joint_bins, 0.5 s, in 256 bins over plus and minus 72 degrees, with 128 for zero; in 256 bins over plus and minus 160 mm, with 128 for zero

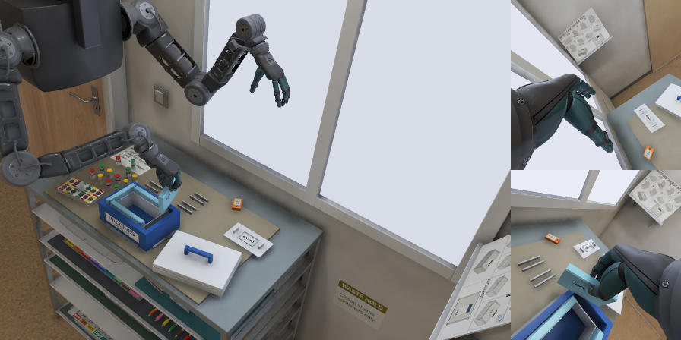R joints 34 21 -79 110 6 -74 60, 382 65 207, 0 1 -100, 91 41 0, 13, tips 15 33 124, 24 61 125, 7 61 125, -10 42 56. L joints 37 18 7 114 19 -115 1, 546 342 525, 0 0 -100, -100 0 0, 96, tips 15 12 123, 21 -106 124, 4 -106 125, -13 -107 122. Torso joints 681. Base. Camera 1332 -798 1270, -45 66 -60, 77 63 11

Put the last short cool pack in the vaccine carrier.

118 131 133 127 114 115 152 1 128 128 128 128 128 128 128 128 128 128 128 128 128 128 128 128 128 128 128 255 128 128 128 128 128 128 128 128 128 128 128 128 128 128 128 128
